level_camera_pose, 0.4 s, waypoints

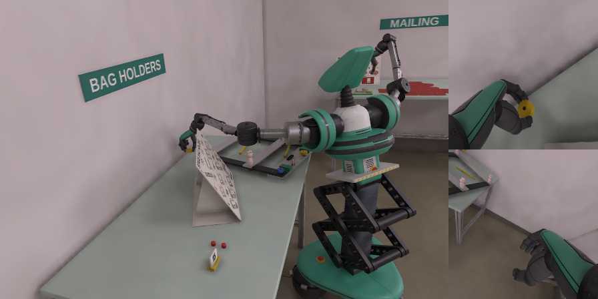R 870 398 2027, -1 100 0, -86 -1 51, 45, tips 15 17 124, 21 76 125, 4 76 125, -13 77 122, -28 79 109. L -253 687 1667, 0 100 0, 94 0 -34, 31, tips 15 -24 124, 24 -70 125, 6 -70 125, -10 -42 56, -22 -42 51. Base. Camera 753, -3 39 92, 100 8 0
R717599757499600500414499551045t500500500i500500500m500500500r500500500l500500500 L437672667500600500594500466031t500500500i500500500m500500500r500500500l500500500 B500500500

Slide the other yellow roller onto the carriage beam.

R718600757 L444649669500600500594500466017t502484496i498508498m500507498r501500500
